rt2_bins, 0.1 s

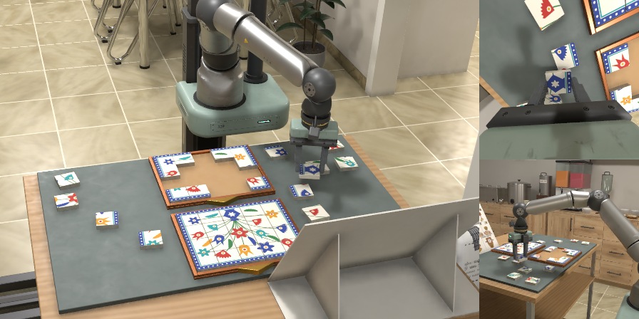R 640 53 65, 1 0 -100, -33 -94 0, 48. Base. Camera 2057 -615 1069, -80 27 -54, 30 95 5

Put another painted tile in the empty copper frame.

0 114 109 128 129 129 103 167 128 128 128
